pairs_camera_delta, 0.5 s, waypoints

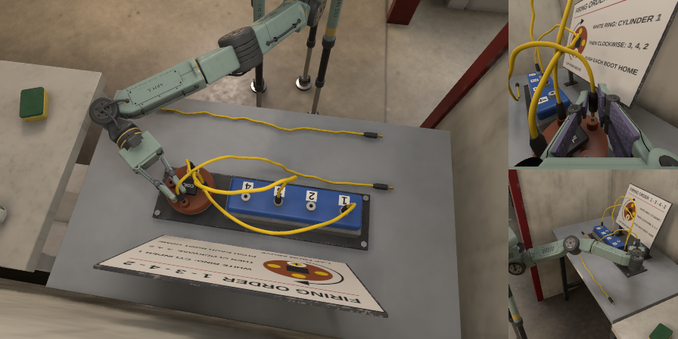R -182 48 808, 67 73 -13, -73 63 -25, 15. Base. Camera 922, -2 -38 -93

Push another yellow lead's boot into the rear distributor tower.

position x=+1 y=+3 z=+7 grip=-15 | base forward=+0 left=+0 turn_left=+0.0
